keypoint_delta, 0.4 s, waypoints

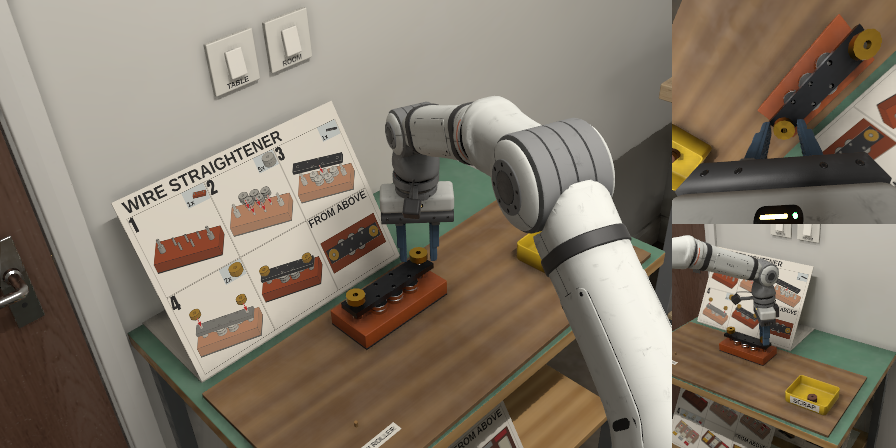R 61 737 955, -1 100 0, -100 -1 6, 37. Camera 825, -6 57 82, 100 10 0

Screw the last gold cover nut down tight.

R500499500483500546519501455
